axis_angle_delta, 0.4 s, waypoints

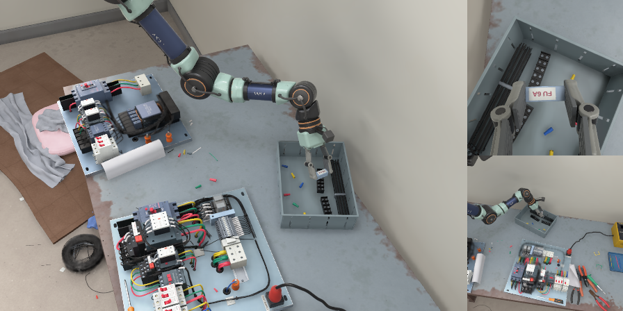R 485 381 902, 60 0 -80, 1 -100 1, 41. Base. Camera 1145 -242 1943, -59 30 -75, 44 90 1

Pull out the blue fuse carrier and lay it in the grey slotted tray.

position: -7.9 -1.2 0.5; rotation: 0.03 0.08 -1.00 14.8; gripper: 2.9
base: 0.0 0.1 0.0
